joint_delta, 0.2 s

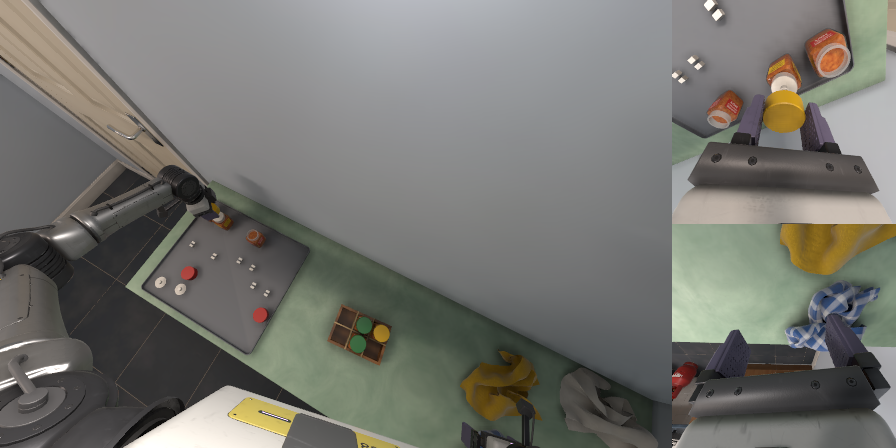R joints -6 91 -82 136 2 -45 88, 50 -400 169, 0 0 -100, 0 -100 0, 94. L joints 31 64 -58 82 69 -64 142, 436 512 141, 0 0 -100, 80 60 0, 46. Torso joints 580. Base. Head 15 69. Camera 214 15 883, 35 9 -93, 26 -97 0

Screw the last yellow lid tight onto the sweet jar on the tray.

L498496499492499505496490 B500500500 E500500
